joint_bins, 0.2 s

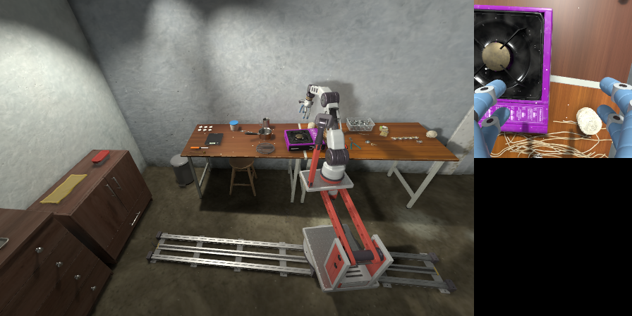R joints 1 38 67 12 76 -4, 978 37 239, -1 20 -98, 100 -1 -1, 109, tips 19 -63 147, 18 63 147, -18 63 147, -18 -63 146. Torso joints 305. Base. Camera -801 699 1213, 78 1 -63, -5 -100 -8

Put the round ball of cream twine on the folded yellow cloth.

128 128 128 128 128 128 221 128 128 128 128 128 128 128 128 128 128 128 128 128 118 77 115
